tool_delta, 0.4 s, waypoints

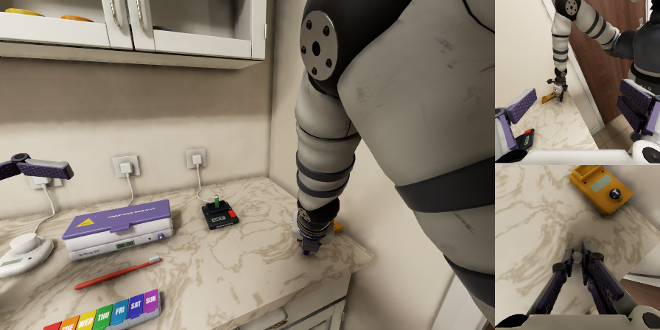R 157 365 429, 15 82 55, 96 0 -28, 13. L -207 109 160, 98 14 11, 5 38 -92, 120. Camera 402, 0 33 95, 100 0 0

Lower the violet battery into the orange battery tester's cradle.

R506500492500500500488 L501500500500500500500
